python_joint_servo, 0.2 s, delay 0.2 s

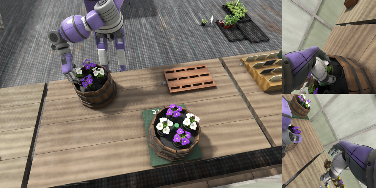R joints 120 56 -66 106 78 -94 10, 482 -251 504, 18 -33 -93, 87 49 0, 77, tips 15 1 124, 21 93 125, 4 92 125, -13 93 122. L joints 105 0 -110 82 54 -86 81, 519 -41 183, 1 38 -93, -100 2 0, 48, tips 15 -14 125, 21 -76 125, 3 -78 126, -13 -73 121. Torso joints 511. Base. Camera 1009 378 838, -51 -6 -86, -6 100 -3
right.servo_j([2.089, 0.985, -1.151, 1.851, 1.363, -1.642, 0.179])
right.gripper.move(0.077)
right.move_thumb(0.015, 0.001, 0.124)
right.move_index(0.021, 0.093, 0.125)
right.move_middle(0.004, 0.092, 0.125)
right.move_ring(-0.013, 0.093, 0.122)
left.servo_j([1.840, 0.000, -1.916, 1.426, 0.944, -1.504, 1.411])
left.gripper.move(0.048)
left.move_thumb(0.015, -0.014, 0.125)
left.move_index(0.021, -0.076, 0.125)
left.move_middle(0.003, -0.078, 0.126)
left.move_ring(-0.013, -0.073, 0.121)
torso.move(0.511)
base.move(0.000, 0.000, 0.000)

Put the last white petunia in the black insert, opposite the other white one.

right.move_thumb(0.015, 0.000, 0.124)
right.move_middle(0.004, 0.092, 0.126)
left.servo_j([1.820, -0.004, -1.926, 1.413, 0.927, -1.492, 1.416])
left.gripper.move(0.049)
left.move_thumb(0.015, -0.013, 0.124)
left.move_index(0.021, -0.077, 0.125)
left.move_middle(0.004, -0.079, 0.126)
left.move_ring(-0.013, -0.074, 0.121)
